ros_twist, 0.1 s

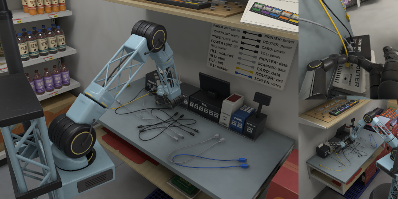R 731 432 61, 21 93 -31, 31 24 92, 0, tips 0 -14 158, 30 107 170, 0 8 160, -30 109 169. Base. Camera -126 -818 851, 47 74 -49, 85 -53 2

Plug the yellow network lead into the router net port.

twist: {linear: {x: -0.004, y: -0.007, z: 0.001}, angular: {x: 0.03, y: 0.03, z: 0.25}}
gripper: {position: 0.000}
thumb: {thumb_x: 0.000, thumb_y: 0.000, thumb_z: 0.000}
index: {index_x: 0.000, index_y: -0.023, index_z: 0.012}
middle: {middle_x: 0.000, middle_y: 0.000, middle_z: 0.000}
ring: {ring_x: 0.000, ring_y: 0.000, ring_z: 0.000}
cmd_vel: {linear: {x: 0.000, y: 0.000}, angular: {z: 0.00}}
